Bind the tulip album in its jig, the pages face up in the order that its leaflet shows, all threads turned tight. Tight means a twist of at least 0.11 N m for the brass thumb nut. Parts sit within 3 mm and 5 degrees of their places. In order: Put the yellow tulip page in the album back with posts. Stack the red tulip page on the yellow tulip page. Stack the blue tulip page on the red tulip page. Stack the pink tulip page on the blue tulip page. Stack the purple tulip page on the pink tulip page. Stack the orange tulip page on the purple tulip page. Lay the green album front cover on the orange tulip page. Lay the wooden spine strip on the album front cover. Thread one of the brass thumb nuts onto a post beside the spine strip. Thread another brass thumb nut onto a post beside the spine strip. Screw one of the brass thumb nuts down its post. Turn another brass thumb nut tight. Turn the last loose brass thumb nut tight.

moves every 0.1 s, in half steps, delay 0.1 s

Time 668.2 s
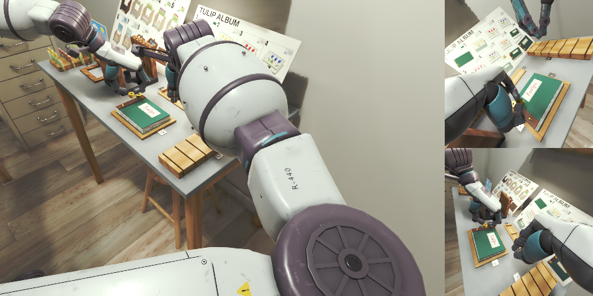C544 R472605409480597514497485599000t521551653i534564655m509564655e530566270 L431624437501600500404501471004t524461633i527428636m509445580e290562438

R474518515522470501500t500503499e499542498 L483510496
R474518515522470501500
R474516515520470502500
R474516515520470502500
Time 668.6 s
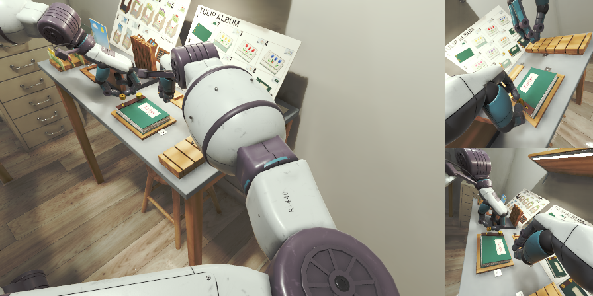C544 R466608412475594525476469592000t521551653i534564655m509564655e529576270 L428625437501600500404501472004t524461633i527428636m509445580e288563437

R474516515523470503500
R474518515523470503500
R474518515522470501500
R472518516522470501500
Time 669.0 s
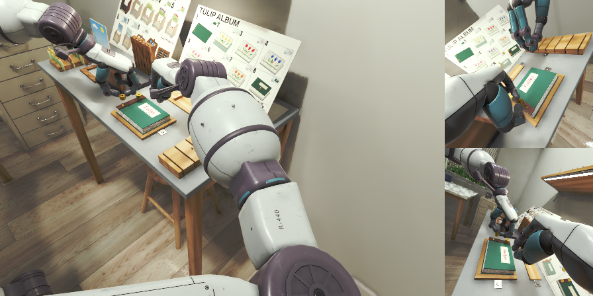C544 R460611416468589533457455578000t521551653i534564655m509564655e527592273 L428625437501600500404501472004t524461633i527428636m509445580e288563437

R474520515520472502500
R478526514520474500500e473572524
R481538510515480500500e476560519
R488550507509486501500e478552509
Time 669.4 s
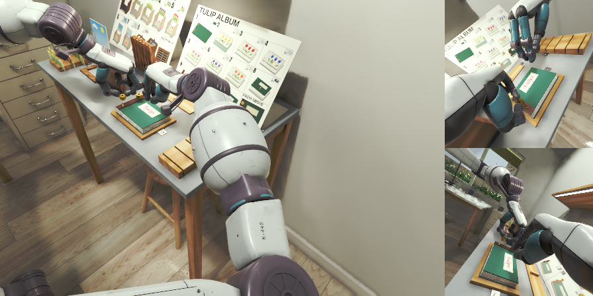C544 R455616420460583539443444560000t521551653i534564655m509564655e521607278 L428626437501600500404500472004t524461633i527428636m509445580e288563437

R494550502
R498542501
R500524500500500500500
hold
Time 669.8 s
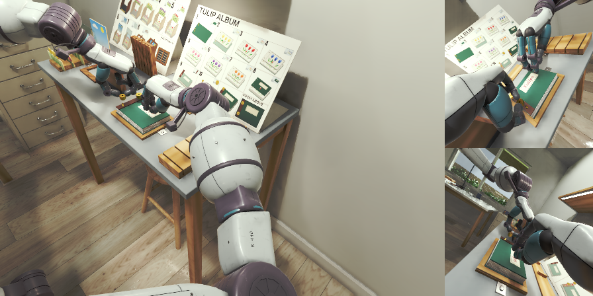C544 R453626420458582539440442556000t521551653i534564655m509564655e518614278 L428625437501600500404500472004t524461633i527428636m509445580e288563437

hold
hold
hold
hold
hold
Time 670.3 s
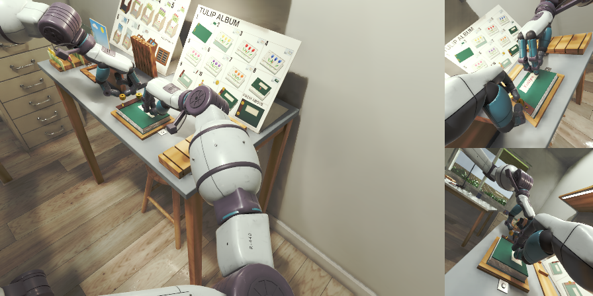C544 R453626420458582539440442556000t521551653i534564655m509564655e518614278 L428625437501600500404500472004t524461633i527428636m509445580e288563437

R502498499
hold
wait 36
L498508494
L493516490
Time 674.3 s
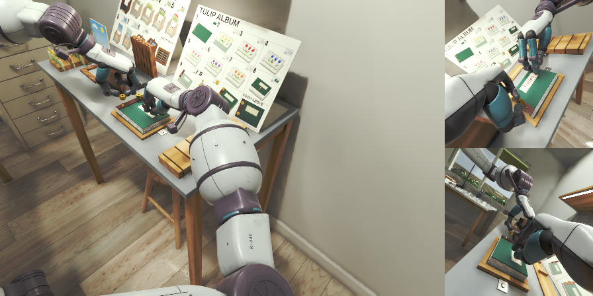C544 R454626420458582539440442556000t521551653i534564655m509564655e518614278 L427626436501600500404500472004t524461633i527428636m509445580e288563437

L494512492
L498504496
hold
hold
hold
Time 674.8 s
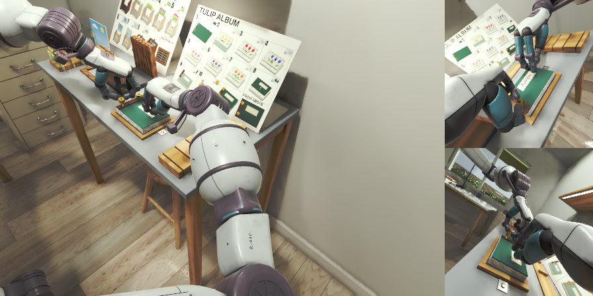C544 R454626420458582539440442556000t521551653i534564655m509564655e518614278 L427628435501600500404500472004t524461633i527428636m509445580e287564437

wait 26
L498502501
L498504501
L500508500
L500510500
L500512500
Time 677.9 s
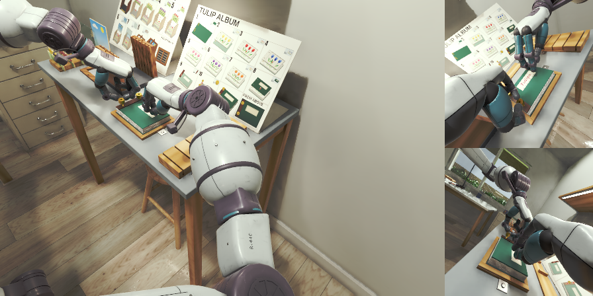C544 R453626420458582539440442556000t521551653i534564655m509564655e518614278 L427629435501600500404501472004t524461633i527428636m509445580e287564437

L500496500t502494498m500499499
hold
hold
hold
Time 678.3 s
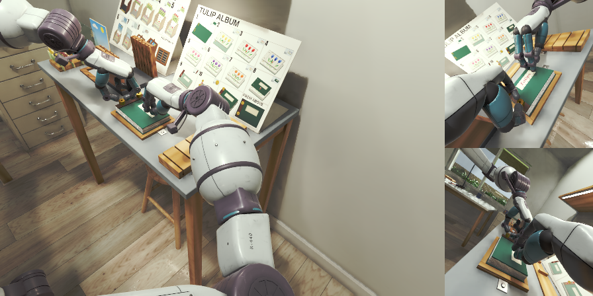C544 R454626420458582539440442556000t521551653i534564655m509564655e518614278 L427629435501600500404500472004t525461634i527428636m509444579e287564437

hold
hold
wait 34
L500494500
L500490500
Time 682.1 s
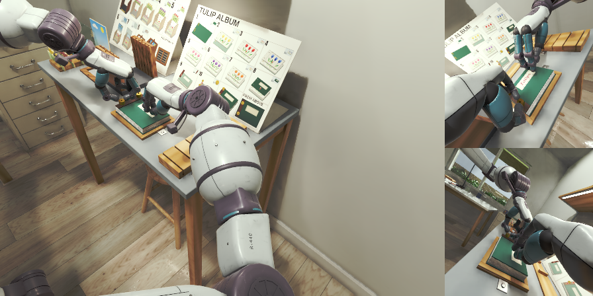C544 R454626420458582539440442556000t521551653i534564655m509564655e518614278 L427629435500600500404500472004t525461634i527428636m509444579e287564437

L500492500
hold
hold
hold
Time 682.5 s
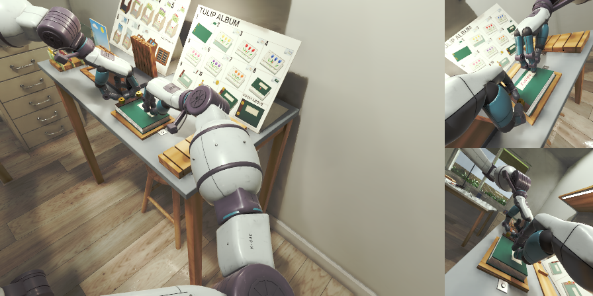C544 R454626420458582539440442556000t521551653i534564655m509564655e518614278 L427628435501600500404500472004t525460634i527428636m509444579e287564437

hold
hold
hold
hold
hold
hold
hold
hold
hold
hold
Lt500494497
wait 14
L500498500501498502500
hold
L500496500
hold
